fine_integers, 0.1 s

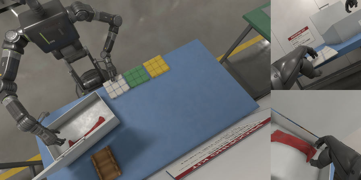R 668 -262 1032, -3 14 -99, 98 19 0, 48, tips 15 16 124, 23 78 125, 6 78 125, -10 40 66, -21 39 59. L 370 209 853, 69 -17 -70, -71 0 -70, 50, tips 15 -14 124, 24 -79 125, 7 -79 125, -9 -40 66, -21 -39 60. Base. Camera 1014 163 2019, -36 13 -92, 49 87 -6
66816,-26246,103236,-19264,-23373,-1316,4754,1474,1560,12402,2337,7799,12506,638,7829,12509,-985,4026,6568,-2128,3922,5942,37002,20885,85282,-17464,18741,-9042,4992,1505,-1432,12415,2357,-7940,12548,662,-7908,12502,-945,-4022,6643,-2113,-3879,5972,0,0,0

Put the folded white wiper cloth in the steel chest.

66884,-26149,103216,-19263,-23375,-1321,4797,1480,1620,12403,2336,7814,12506,634,7822,12512,-990,4044,6500,-2071,3935,5942,37032,21083,85193,-17461,18745,-9032,5023,1519,-1409,12416,2355,-7961,12550,664,-7876,12501,-947,-4026,6659,-2061,-3881,5966,-10,16,0
